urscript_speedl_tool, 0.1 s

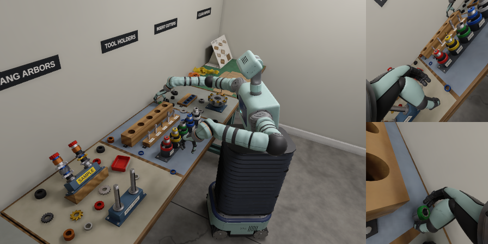R -126 967 1755, 0 100 0, -100 0 -3, 44, tips 12 11 104, 21 67 106, 6 68 105. L 72 799 980, 0 100 1, 83 0 -55, 40, tips 13 -13 105, 20 -66 105, 5 -66 106. Base. Camera 1002, 3 55 84, 100 -6 0

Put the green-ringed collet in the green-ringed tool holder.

speedl(in_tool([0.000, 0.000, 0.000, 0.00, 0.00, 0.00]), a=5) # right
rq_move(121) # right
set_thumb([-0.001, 0.039, 0.001]) # right
set_index([-0.007, -0.024, 0.000]) # right
set_middle([0.000, -0.025, 0.000]) # right
speedl(in_tool([0.000, 0.000, 0.000, 0.00, 0.00, 0.00]), a=5) # left
rq_move(129) # left
set_thumb([0.000, 0.000, 0.000]) # left
set_index([0.000, 0.000, 0.000]) # left
set_middle([0.000, 0.000, 0.000]) # left
set_base([0.000, 0.000, 0.00])
